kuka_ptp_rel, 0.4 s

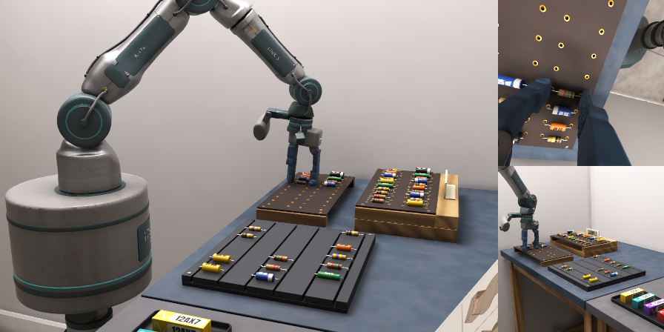R joints -12 37 99 5 49 -59, 559 126 24, -11 5 -99, -91 39 12, 49. Torso joints 161. Camera 392 -1283 394, 3 97 -23, 100 -3 -1

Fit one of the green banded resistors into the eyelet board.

PTP_REL {A1 0.01, A2 -0.08, A3 0.09, A4 -0.18, A5 -0.09, A6 0.19}
GRIP(64.3)
